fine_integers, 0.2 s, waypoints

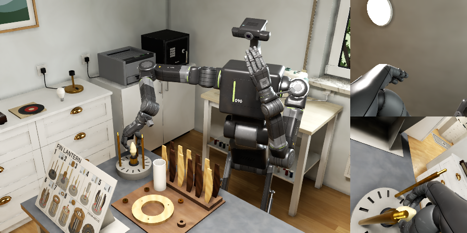R 361 -485 979, -10 2 -100, 59 -81 -7, 26, tips 15 28 124, 24 69 125, 6 69 125, -10 40 66, -22 39 60. L 220 38 1453, -58 -62 53, -64 -4 -76, 96, tips 15 12 123, 21 -106 124, 4 -106 125, -13 -107 122, -28 -104 102. Base. Camera 1668 295 1885, -83 -35 -44, -39 92 0
36064,-48474,97945,-29393,-9578,1338,2573,1535,2824,12444,2377,6937,12527,624,6855,12536,-982,4001,6583,-2152,3864,5968,22045,3824,145329,-1760,-11653,17361,9600,1506,1196,12310,2108,-10566,12423,398,-10620,12530,-1253,-10690,12154,-2813,-10437,10222,0,0,0

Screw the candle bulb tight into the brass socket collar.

36073,-48532,97930,-29910,-7555,1277,974,1533,3521,12261,2278,6459,12430,622,6292,12348,-982,4002,6287,-2053,3964,5770,22034,3778,145334,-1754,-11649,17360,9600,1502,1195,12310,2112,-10563,12425,397,-10616,12531,-1257,-10692,12153,-2817,-10435,10224,5,-3,-4
